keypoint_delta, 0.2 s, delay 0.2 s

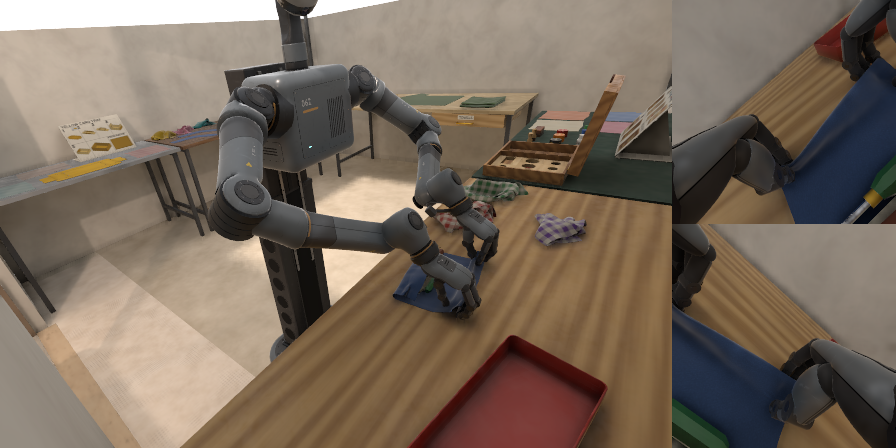R 217 553 593, 5 100 -3, 85 -6 -53, 26, tips 17 25 123, 25 68 125, 6 68 124, -14 68 121. L 328 552 753, 3 100 -4, -73 5 68, 0, tips 16 -36 124, 24 -50 125, 6 -49 124, -13 -47 121. Base. Camera 1379, -5 47 88, 99 11 0

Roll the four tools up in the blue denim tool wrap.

R496476496t500500500i500501499m500500500r500500500 L500500500t504472488i499517492m500507496r499499500
